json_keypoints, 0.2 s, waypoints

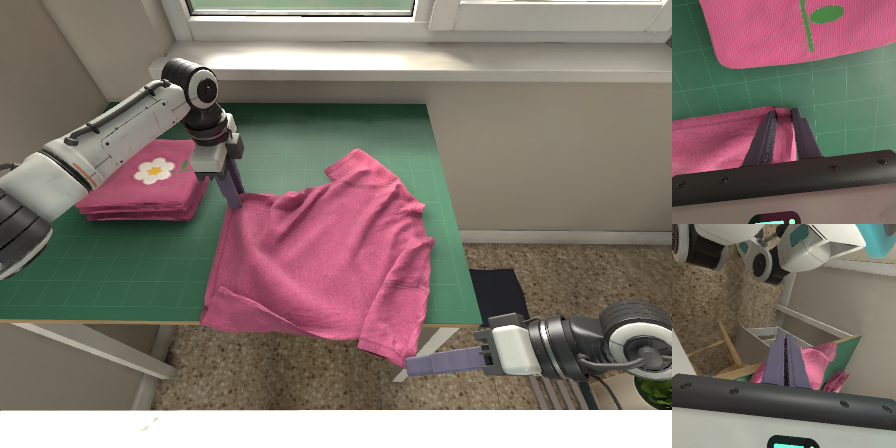R 235 -121 793, 3 72 -69, -11 69 72, 3. L 579 215 774, 0 0 -100, 100 -1 0, 25. Base. Head 0 55. Camera 142 0 1295, 57 0 -82, 0 -100 0
{"right": {"points": [231.8, -207.5, 876.2, 236.2, -128.8, 785.0, 233.8, -113.1, 801.2]}, "left": {"points": [579.8, 215.6, 894.4, 602.0, 214.9, 774.3, 556.5, 215.2, 774.5]}, "base": [0.0, 0.0, 0.000], "head": [-0.001, 0.959]}

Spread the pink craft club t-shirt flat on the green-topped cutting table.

{"right": {"points": [232.1, -207.4, 876.2, 236.3, -127.8, 786.0, 234.2, -114.0, 800.3]}, "left": {"points": [577.1, 216.3, 892.4, 597.4, 215.6, 772.4, 557.0, 215.8, 772.4]}, "base": [-0.1, 0.0, 0.000]}
